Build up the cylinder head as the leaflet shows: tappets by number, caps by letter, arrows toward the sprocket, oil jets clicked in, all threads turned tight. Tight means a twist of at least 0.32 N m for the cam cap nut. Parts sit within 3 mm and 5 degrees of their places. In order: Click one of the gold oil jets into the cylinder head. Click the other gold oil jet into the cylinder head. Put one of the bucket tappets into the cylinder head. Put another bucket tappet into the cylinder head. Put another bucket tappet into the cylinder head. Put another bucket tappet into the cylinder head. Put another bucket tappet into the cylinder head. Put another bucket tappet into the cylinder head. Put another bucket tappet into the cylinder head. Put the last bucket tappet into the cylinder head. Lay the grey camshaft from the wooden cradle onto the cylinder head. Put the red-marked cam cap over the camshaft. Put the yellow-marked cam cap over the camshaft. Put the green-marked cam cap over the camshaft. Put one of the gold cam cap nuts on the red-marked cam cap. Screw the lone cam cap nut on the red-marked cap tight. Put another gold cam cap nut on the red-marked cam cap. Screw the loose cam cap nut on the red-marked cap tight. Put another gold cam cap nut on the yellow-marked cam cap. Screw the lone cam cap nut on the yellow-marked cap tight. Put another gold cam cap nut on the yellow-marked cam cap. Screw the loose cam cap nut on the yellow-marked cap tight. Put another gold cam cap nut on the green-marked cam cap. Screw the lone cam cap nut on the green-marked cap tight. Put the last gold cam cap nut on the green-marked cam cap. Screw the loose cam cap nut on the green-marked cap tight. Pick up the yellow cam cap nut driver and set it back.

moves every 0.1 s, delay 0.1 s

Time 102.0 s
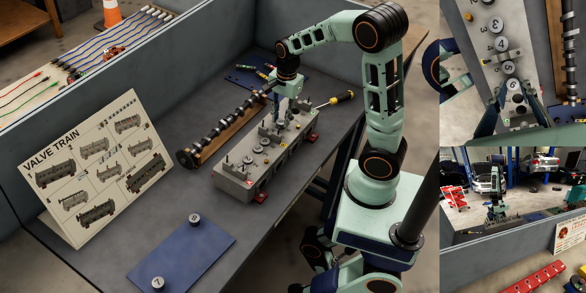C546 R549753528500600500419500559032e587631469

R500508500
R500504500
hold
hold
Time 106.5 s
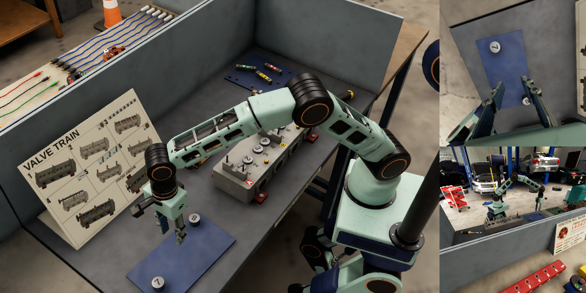C546 R465754408501600500420501559045e543659429

R482511454
R486517466
R491523478
R495521490
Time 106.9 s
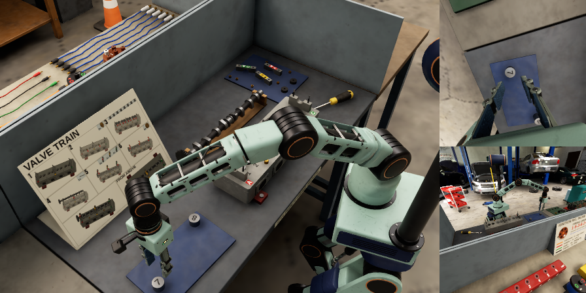C546 R458762389501600500419501559045e537673421

R498514498
R500506501
hold
hold
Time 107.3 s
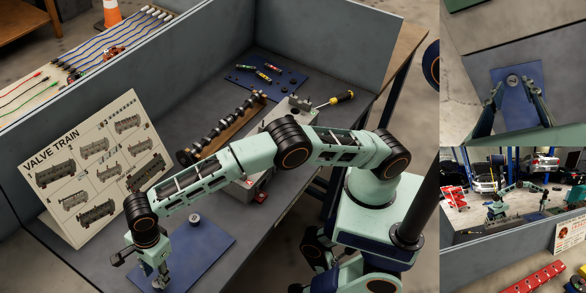C546 R458766389500600500419500559045e536674420

hold
hold
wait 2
R500507500
R500514500
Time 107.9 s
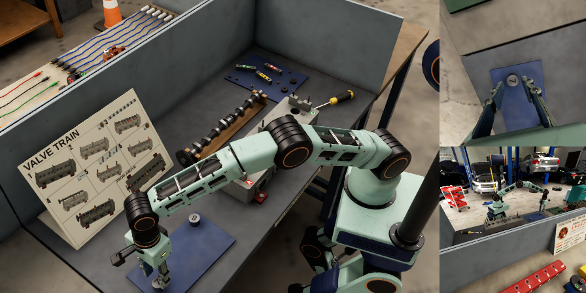C546 R458767389500600500419500559045e536674420

R500515500e497505502
R500511500e498503502
R501506500e499501501
hold
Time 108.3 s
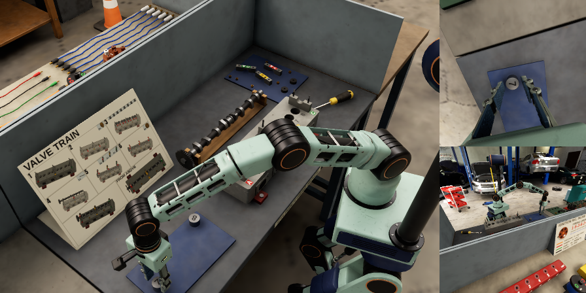C546 R458772389500600500420500559045e535676420

hold
R500499500500500500478
R500500500
hold
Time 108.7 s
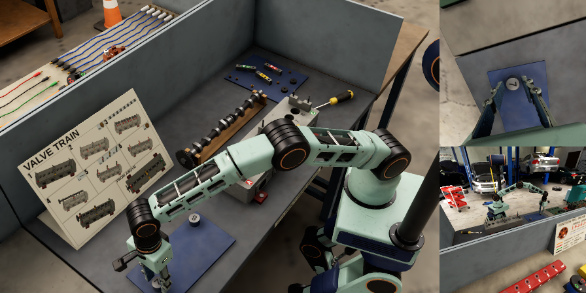C546 R458772389500600500420500559041e535676421

hold
hold
hold
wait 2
R500490500
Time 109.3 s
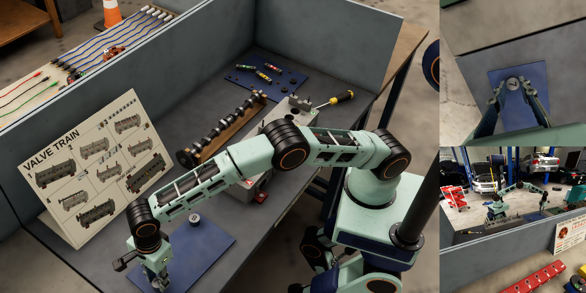C546 R458772389500600500419500559032e535676421

R500479501
R501465502
R503457505
R507451510
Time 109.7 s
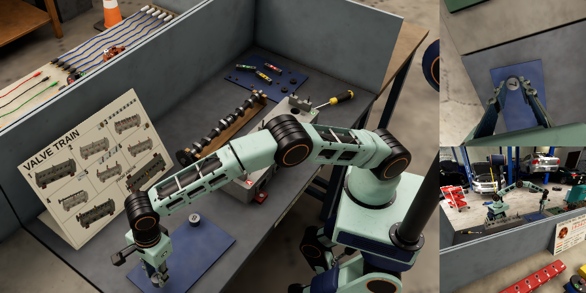C546 R458761389500600500419500559032e538670422

R511453516
R516458522
R520463528
R524469534
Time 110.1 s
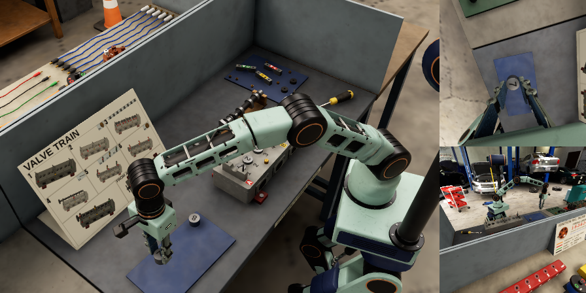C546 R464741397500600499419500559032e547656428

R527476538
R529485540
R529491541
R529495542
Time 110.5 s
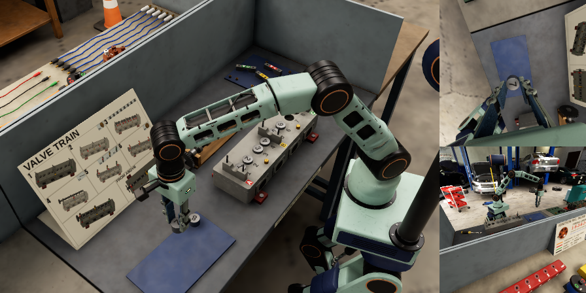C546 R475732415500600499420500559032e560642438

R530498542
R531499543
R530498542
R530498541
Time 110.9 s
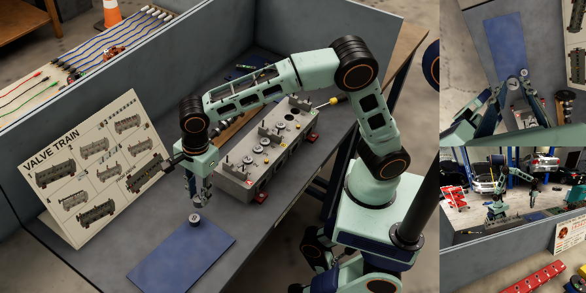C546 R488731434500600499420500559032e573634446

R530498541
R530498542
R529499542
R530499542
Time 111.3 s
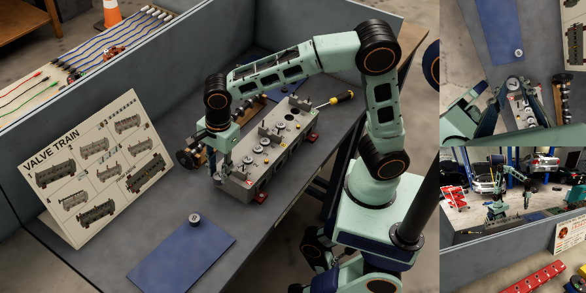C546 R501730453500600499419500559032e584630451

R530498542
R530498542
R530499543
R530499543
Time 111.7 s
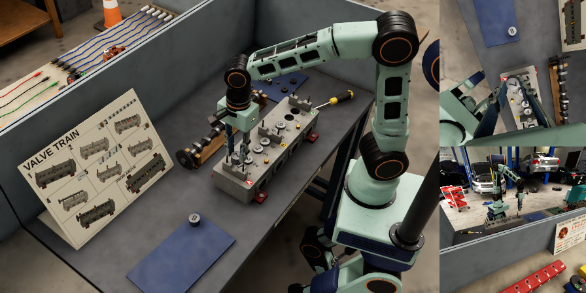C546 R514730472500600500419500559032e594628455

R530498542500500500500
R530498541
R530498542
R530499542
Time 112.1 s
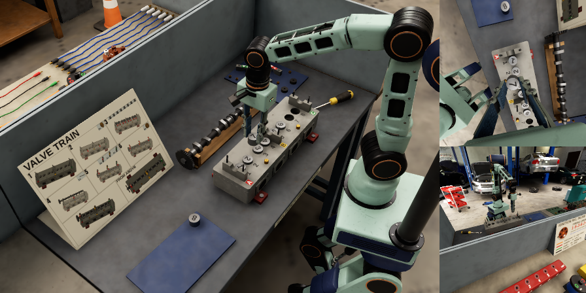C546 R526729491499600499419500559032e601627457

R529499542
R529499542
R529499542
R529498541
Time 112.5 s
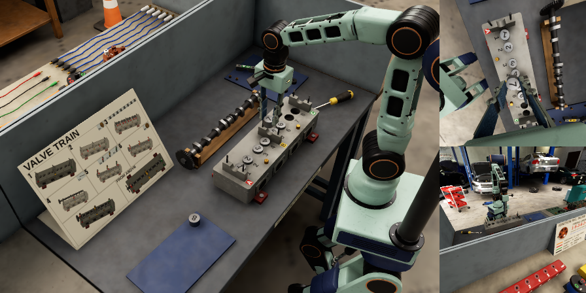C546 R539729510500600499419500559032e602627459

R530499541
R529503542
R528508540
R524520534
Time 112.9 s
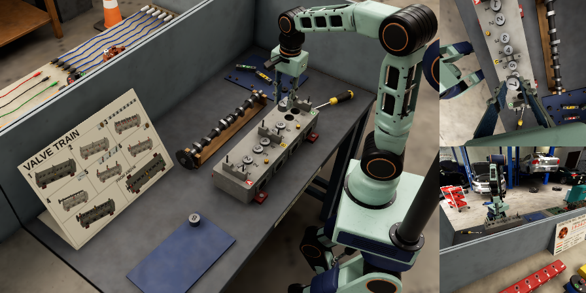C546 R552730529500600499419500559032e597628463

R519532527
R511537516
R505533506
R502523501
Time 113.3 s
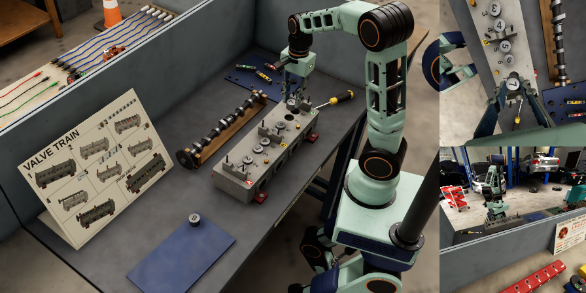C546 R559745540501600500419501559032e587631470

R500514500
hold
hold
R500500499
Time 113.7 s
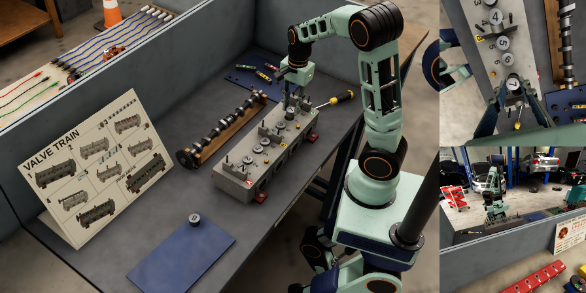C546 R559749540500600500419500559032e586631471

hold
hold
hold
hold
R499504501
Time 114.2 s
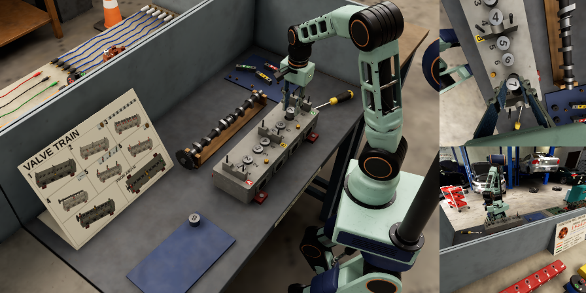C546 R559749540500600500419500559032e586631471

R498508501
R498509500
R499508500
R500507500
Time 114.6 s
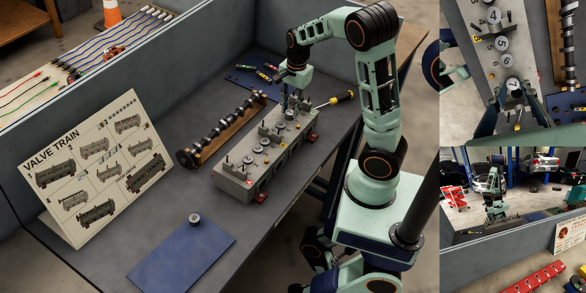C546 R558752540500600500419500559032e584632473

R500507500
R500507500
R500506500
hold
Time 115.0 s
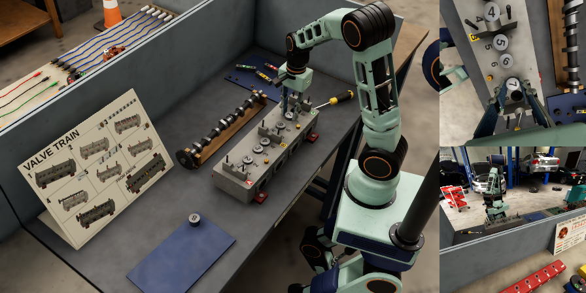C546 R558755540500600500419500559032e582633474

hold
hold
R500500500500500500513
hold
hold
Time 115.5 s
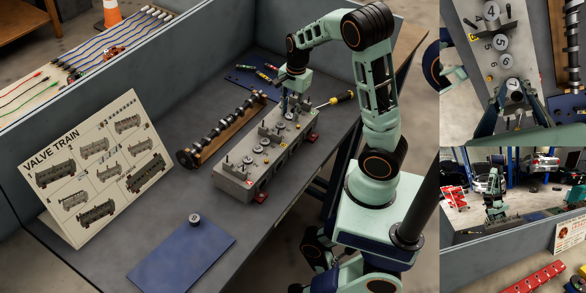C546 R558755540500600500419500559043e582633474

hold
hold
hold
R500492500
R500482499
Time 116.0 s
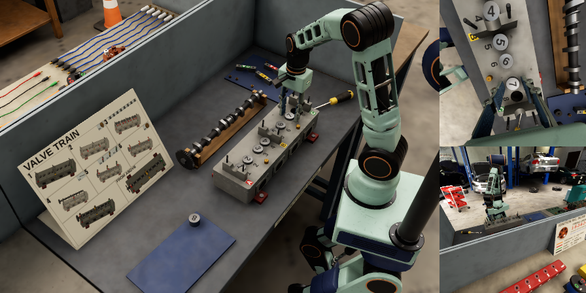C546 R558754540500600500419500559045e583633473

R498470497
R495463494
R487461486
R479465476
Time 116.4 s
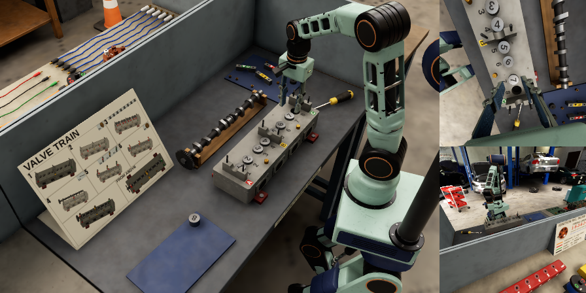C546 R556739536500600500419500559045e591629467

R472478468
R469490463
R467498461
R466501460
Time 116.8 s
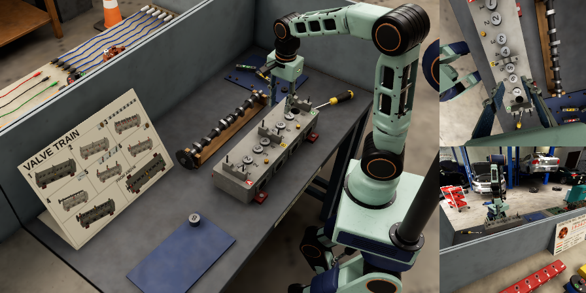C546 R543733520500600501419500559045e597628461

R466502460
R467502461
R467503461
R466503461
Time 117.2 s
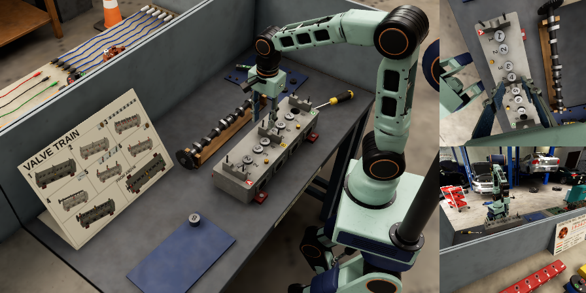C546 R528734503500600501419500559045e595628459

R466503460
R466502460
R466502461
R466503461
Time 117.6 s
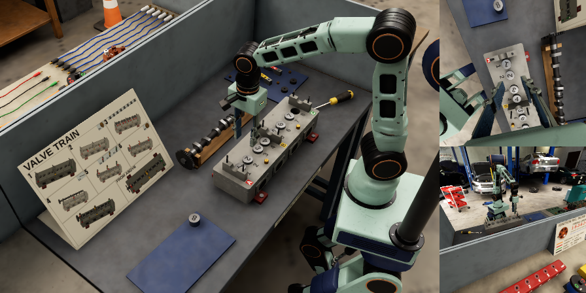C546 R514735484500600500420500559045e588629456

R467503461
R467502460
R467502460
R466503460
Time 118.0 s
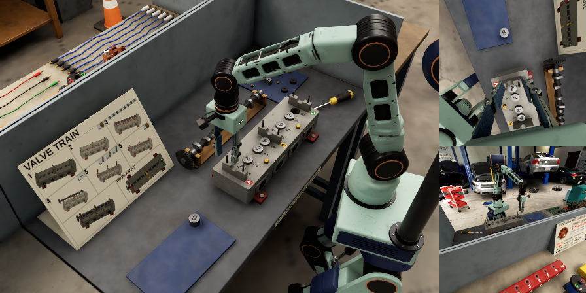C546 R499736466500600500420500559045e578632453

R467506461
R467510462
R470519465
R474528469
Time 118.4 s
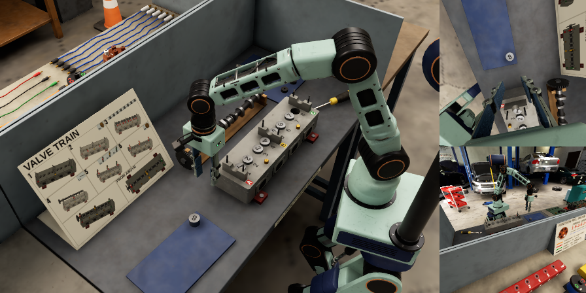C546 R486741449501600500420501559045e566637447

R479537476
R485543484500500501500
R492542491
R498534497
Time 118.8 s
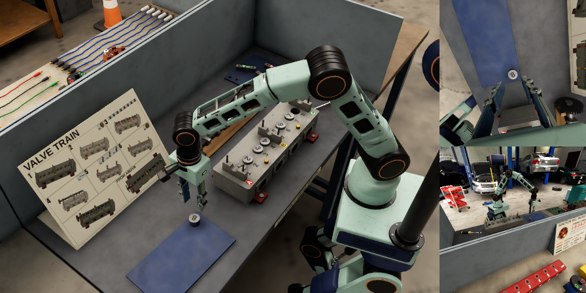C546 R479758441501600500419501559045e555645443

R501524500
R500514501
R500506501
hold
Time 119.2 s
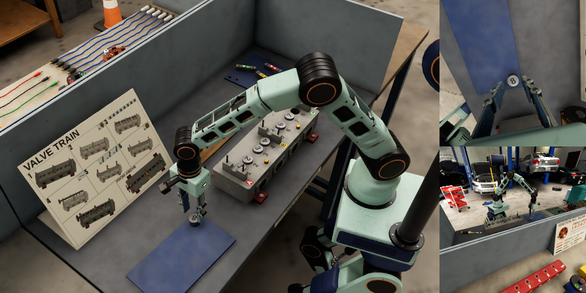C546 R479766441500600500419500559045e552647443

R500500500
hold
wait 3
R500507500
R500514500
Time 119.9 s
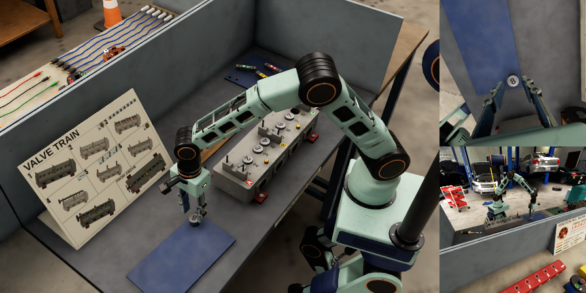C546 R479766441500600500419500559045e551648442

R500515501
R500511501
R500506500
hold
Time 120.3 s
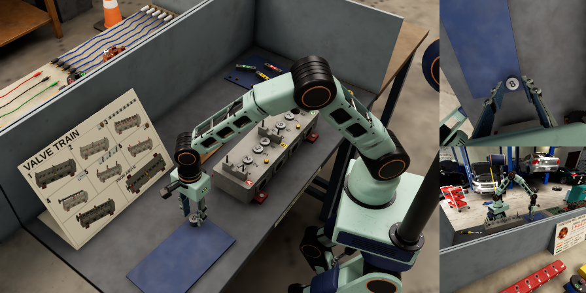C546 R479772441500600500419500559045e549650442

hold
R500499500500500500478
hold
R500500500
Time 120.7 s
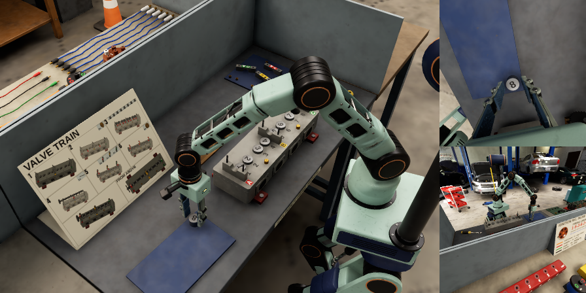C546 R479772441500600500419500559035e549650442

hold
hold
hold
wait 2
R500490500
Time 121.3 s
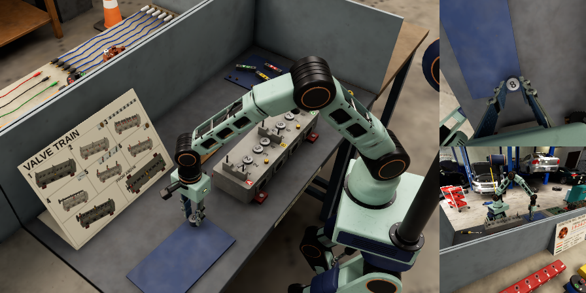C546 R479772441500600500419500559032e549650442

R501479500
R502465502
R504456505
R508452510
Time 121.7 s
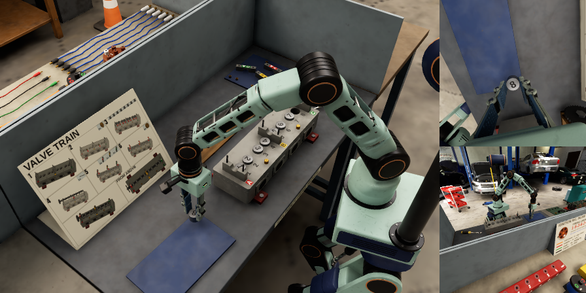C546 R479760441499600500419500559032e556644443

R512453515
R517457521
R522462527
R527471532
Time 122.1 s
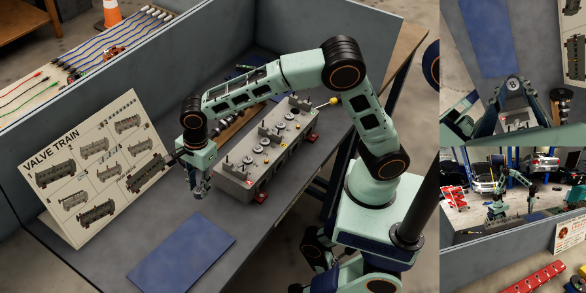C546 R486740449499600500419500559032e569636448

R530478535
R532486537
R533491540
R534495540
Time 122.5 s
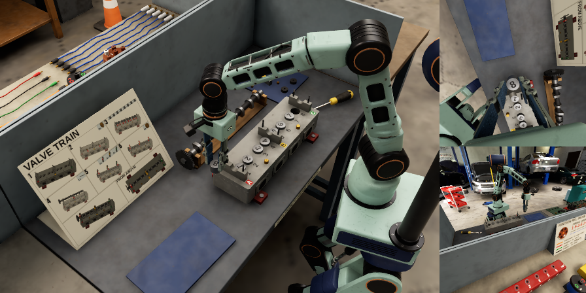C546 R499732466499600500419500559032e582631453

R534497539
R533498539
R533498540
R534499540
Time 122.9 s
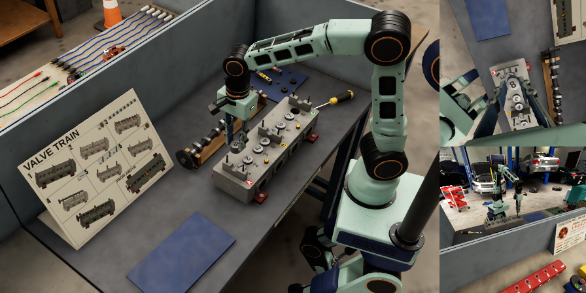C546 R513730484499600500419500559032e591628456

R534499540
R533498539
R534498540
R534498539
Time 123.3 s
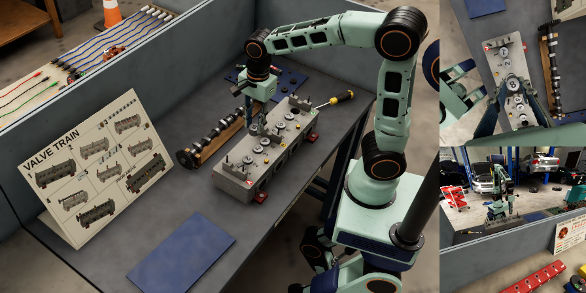C546 R528730502500600500419500559032e597628459

R534498539
R534498540
R533498540500500500500
R534499540
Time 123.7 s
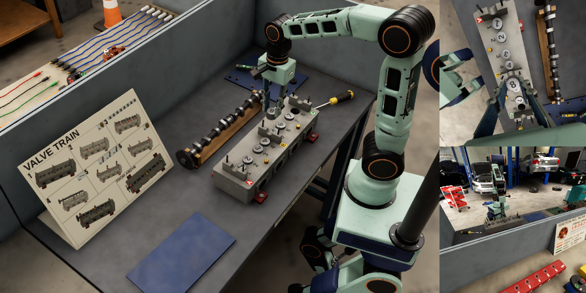C546 R544729522500600499419500559032e598628461

R533499540
R533502540
R532507538
R528520533
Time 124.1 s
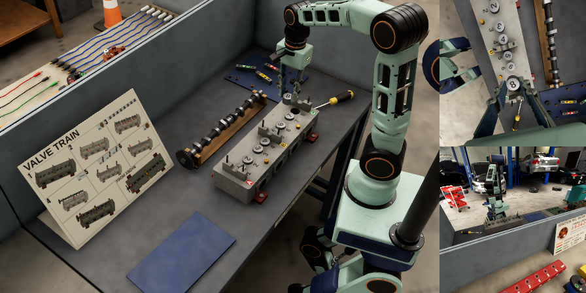C546 R557730538500600499419500559032e593629467

R522531526
R513536515
R506534506
R501524501
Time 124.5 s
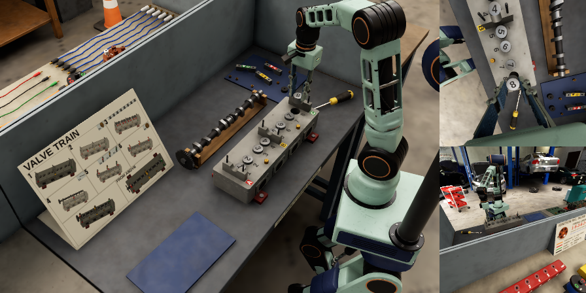C546 R565743548500600499419501559032e585632474

R500515500
R500506500
hold
hold
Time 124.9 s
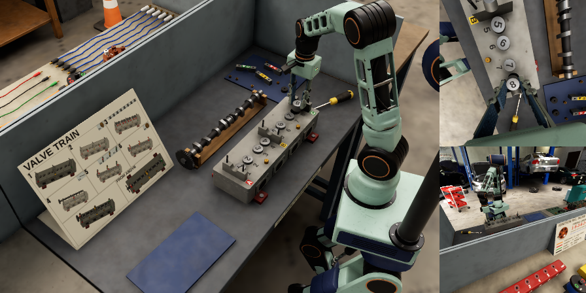C546 R565749548500600500419500559032e584633476

hold
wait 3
R498504500
R497508500
R498509500
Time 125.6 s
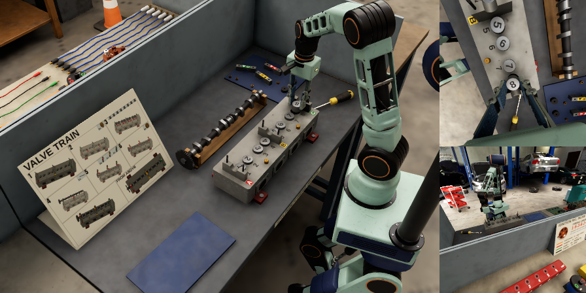C546 R564750548500600500419500559032e583634477

R500508500
R500507500
R500507500e494503501
R500507500
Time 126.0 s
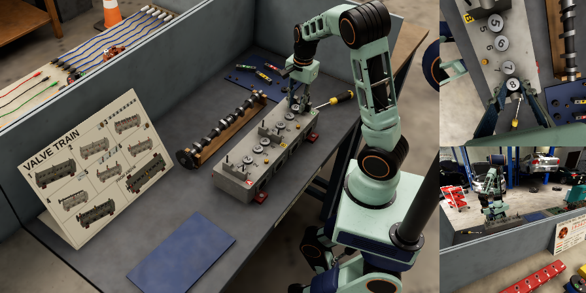C546 R564754548500600500419500559032e581635478

R500505500
R500502500
hold
hold
R500500500500500500513
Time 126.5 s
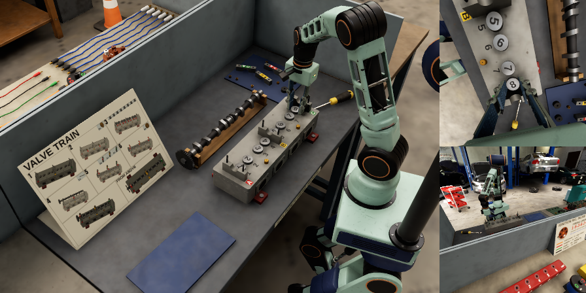C546 R564755548500600500419500559032e580635478

hold
hold
hold
hold
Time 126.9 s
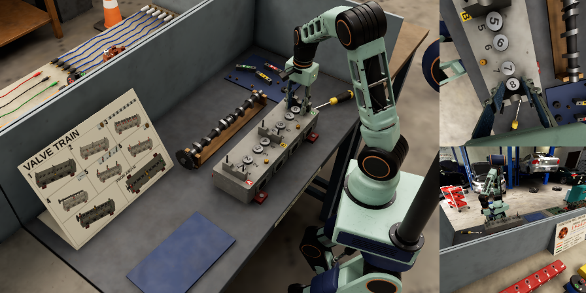C546 R564755548500600500419500559046e580635478

hold
R500492500
R498483499
R488477498
R476478496500500500486
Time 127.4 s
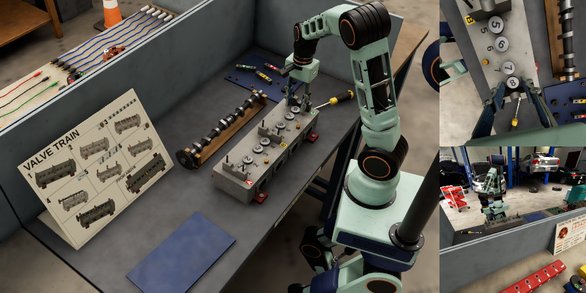C546 R562749548500600500419500559046e582634475

R462488494
R453498493
R449503492
R448503492
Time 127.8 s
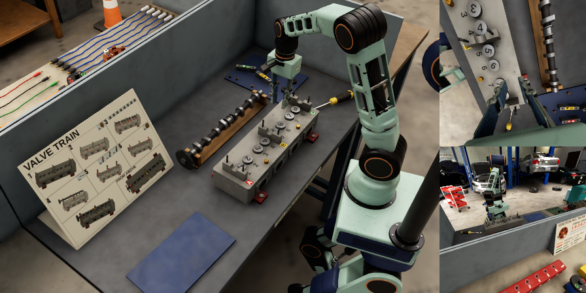C546 R543746544500600500419500559032e576636474

R449502492
R448502491
R449502492500501500500
R450502492
